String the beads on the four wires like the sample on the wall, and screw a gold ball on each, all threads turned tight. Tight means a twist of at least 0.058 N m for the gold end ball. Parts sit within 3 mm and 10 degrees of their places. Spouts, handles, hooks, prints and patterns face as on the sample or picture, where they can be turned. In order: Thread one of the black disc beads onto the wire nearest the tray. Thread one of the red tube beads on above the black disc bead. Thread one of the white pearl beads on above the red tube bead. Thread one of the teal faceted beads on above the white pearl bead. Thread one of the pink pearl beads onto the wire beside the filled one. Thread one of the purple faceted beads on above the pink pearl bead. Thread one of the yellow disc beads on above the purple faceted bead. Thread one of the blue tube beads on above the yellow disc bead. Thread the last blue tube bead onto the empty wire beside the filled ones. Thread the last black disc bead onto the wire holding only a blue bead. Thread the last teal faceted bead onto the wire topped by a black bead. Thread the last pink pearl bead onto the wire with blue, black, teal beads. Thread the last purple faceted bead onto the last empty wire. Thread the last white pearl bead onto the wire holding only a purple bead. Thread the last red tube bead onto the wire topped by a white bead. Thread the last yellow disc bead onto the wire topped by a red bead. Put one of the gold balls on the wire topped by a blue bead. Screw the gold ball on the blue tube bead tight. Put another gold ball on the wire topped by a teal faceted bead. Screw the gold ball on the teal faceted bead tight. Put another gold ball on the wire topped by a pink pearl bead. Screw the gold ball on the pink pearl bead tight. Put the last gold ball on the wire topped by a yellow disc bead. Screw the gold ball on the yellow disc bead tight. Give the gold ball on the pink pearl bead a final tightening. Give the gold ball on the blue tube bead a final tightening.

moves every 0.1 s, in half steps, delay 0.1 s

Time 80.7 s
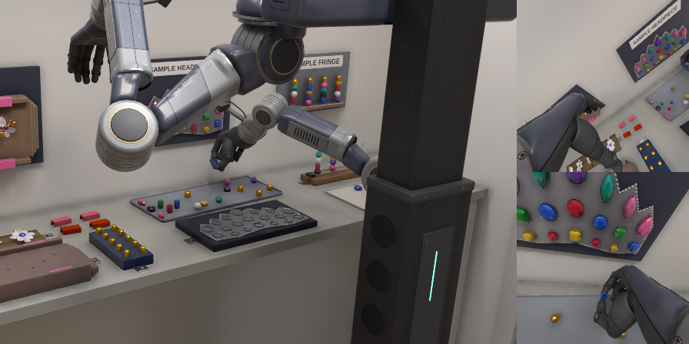C518 R486636674460591492469495595002t518534606i519557608m507544567r490540559l479539554e580619621 L431570593501600500556500417096t515512623i521394624m504394625r487393622l472396602e455576520

R593470545500456500500
R594474543500454500500m500501499r500501499l500501499
R594478543500454500500
R594482543500454500500
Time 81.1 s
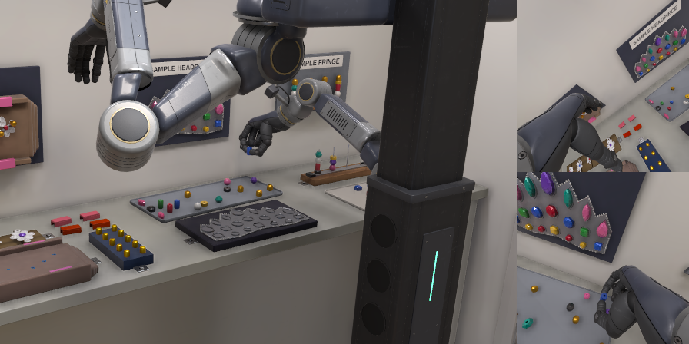C518 R507630684465591479440495580002t518534606i519557608m507544564r490541558l478541553e587620622 L431570593501600500556500417096t515512623i521394624m504394625r487393622l472396602e455576520

R594482543500452500500
R594484543500452500500e449484557
R594488543500454500500
R594490543500454500500
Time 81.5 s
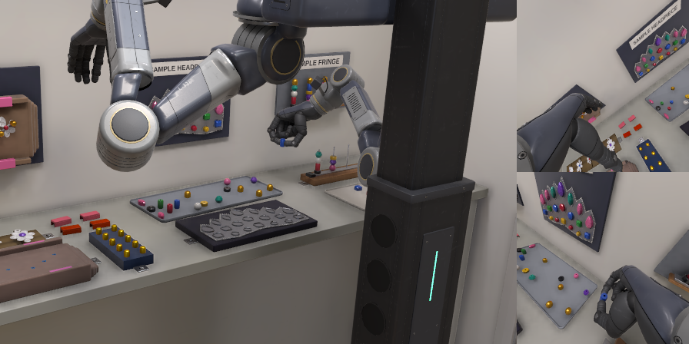C518 R528626694474591468416495554002t518534606i519557608m507545564r490541558l478541552e580619631 L431570593501600500556500417096t515512623i521394624m504394625r487393622l472396602e455576520

R592490543500454500500
R575492535500462500500e509476576
R557496525501472498500e550490558
R549498520501478498500e576496546
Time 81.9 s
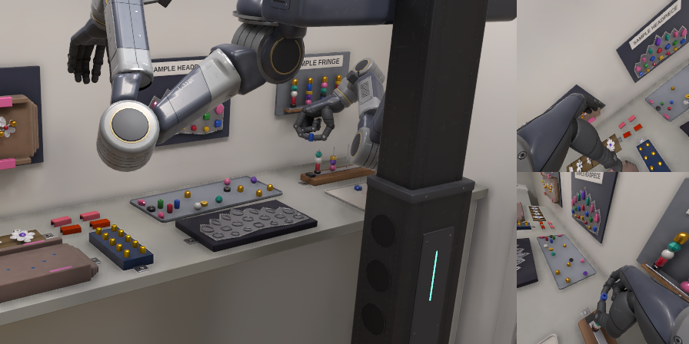C518 R546624702484591462404494526002t518534606i519557608m507545564r490541558l478541552e577613648 L431570593501600500556500417096t515512623i521394624m504394625r487393622l472396602e455576520

R547500519500480500500e582492543
R550502521499478502500e582482546
R555504525500476500500e581474547
R546506520500480500500e560476535
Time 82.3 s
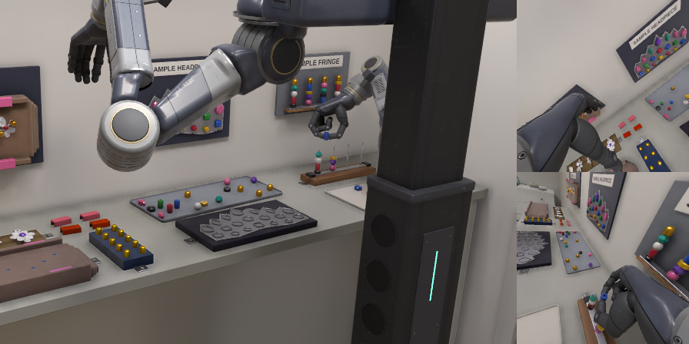C518 R556625707492591460401495508002t518534606i519557608m507545564r490541558l478541552e594611658 L431570593501600500556500417096t515512623i521394624m504394625r487393622l472396602e455576520

R528508510500490500500e529486519
R512504502500496500500e509496508
hold
hold
